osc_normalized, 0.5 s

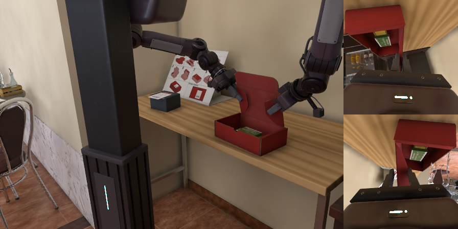R 344 -346 139, 46 61 -65, -89 39 -26, 36. L 414 -197 144, -15 -75 -64, 88 -40 26, 6. Base. Camera -666 -568 481, 79 52 -33, 53 -85 -6

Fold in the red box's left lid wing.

[-0.019, 0.007, -0.004, 0.000, 0.000, 0.000, 0.35, 0.000, 0.000, 0.000, 0.000, 0.000, 0.000, 1.00, 0.000, 0.000, 0.000]
